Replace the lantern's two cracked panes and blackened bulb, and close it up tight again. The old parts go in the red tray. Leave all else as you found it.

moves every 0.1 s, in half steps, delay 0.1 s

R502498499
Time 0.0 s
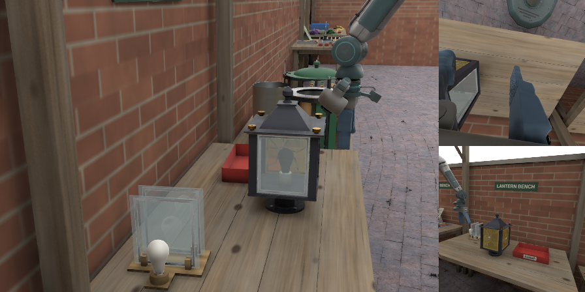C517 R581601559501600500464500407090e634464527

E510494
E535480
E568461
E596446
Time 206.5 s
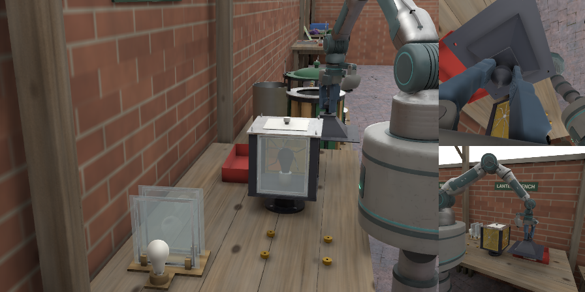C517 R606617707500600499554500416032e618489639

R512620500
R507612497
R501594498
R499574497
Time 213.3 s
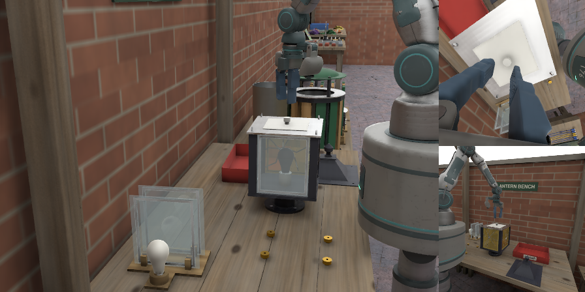C517 R555585631500600500554500416034e602453584

R502532497
R502550497
R501556498
R501554498
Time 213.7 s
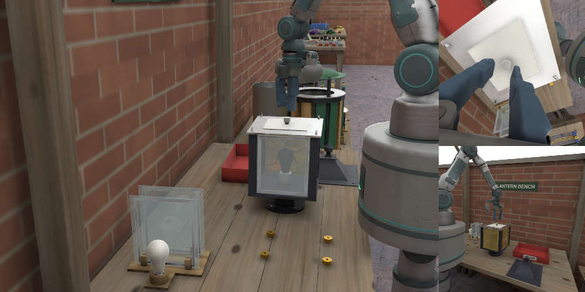C517 R555594631500600500554500416034e598456588

R501546498
R499530502
R498518503
R498506503
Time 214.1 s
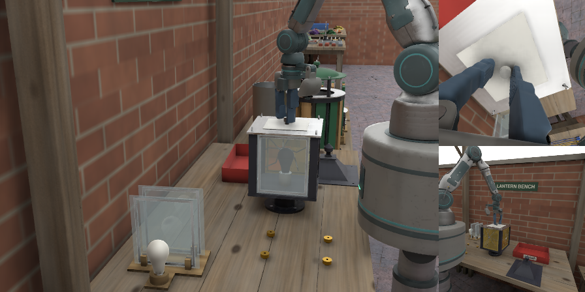C517 R554602632500600500554500416034e594459593

R500502500
hold
hold
R501496498500500500482
hold
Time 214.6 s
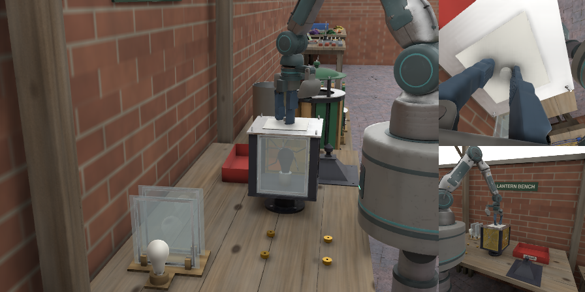C517 R554602632500600500554500416034e593459593

hold
hold
hold
R502498497500500500493
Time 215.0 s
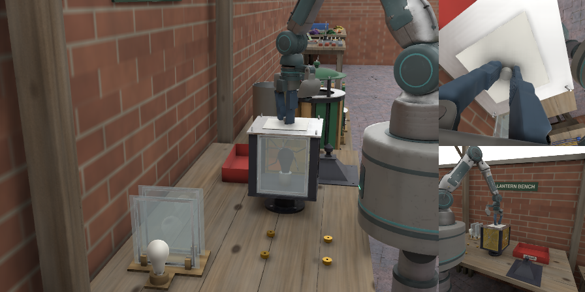C517 R554602632500600500554500416021e593459593

R502498497500500500504
hold
hold
hold
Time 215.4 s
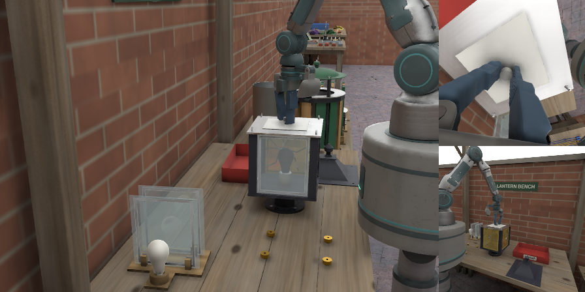C517 R554602632501600500554499416021e593459594

hold
R501480498
R501462498
R499444497
R500436493
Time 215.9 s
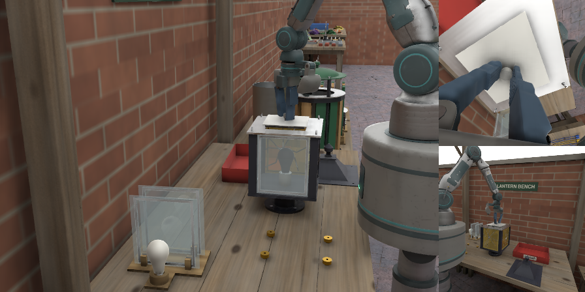C517 R554596632500600500554500416021e596457590

R493422484
R488410471
R474414443
R461428416
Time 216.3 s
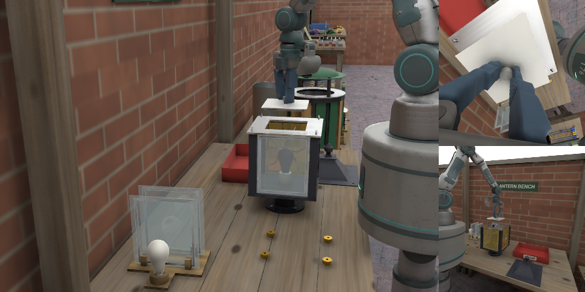C517 R552580627500600500554500416021e604451580

R453456395
R449480385
R448504384
R446520386
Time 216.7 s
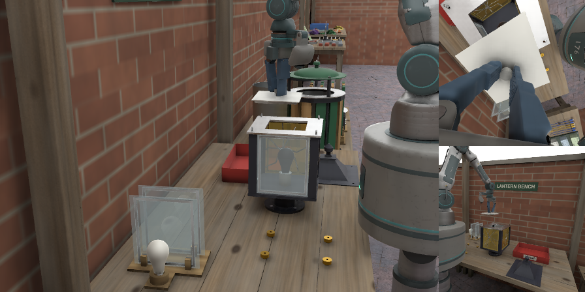C517 R542575605501600501554500416021e605449570

R446538390496498502500
R444550398
R441566410
R440578423
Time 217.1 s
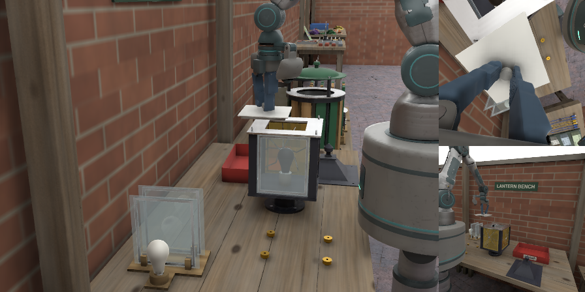C517 R530585585501600500554500416021e594452567

R440594442
R440602459
R444610476
R450614489
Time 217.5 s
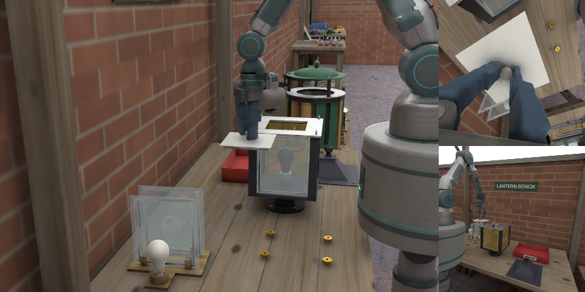C517 R518605576501600500555499416021e573463567

R457618501
R461618506
R467620510
R474622512
